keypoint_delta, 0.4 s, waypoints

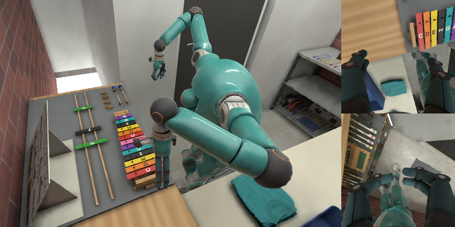R -33 715 1194, -1 100 1, 56 0 83, 16, tips 0 -17 129, 12 16 130, -12 16 131. L 8 566 399, 0 100 0, -12 0 99, 126, tips 0 75 145, 12 -74 147, -12 -74 147. Base. Camera 1646, 5 65 76, 100 -8 0

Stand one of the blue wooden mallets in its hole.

R353517457488499503510500494t500500500i500500500m500500500 L500500500500500500500500500 B500500500
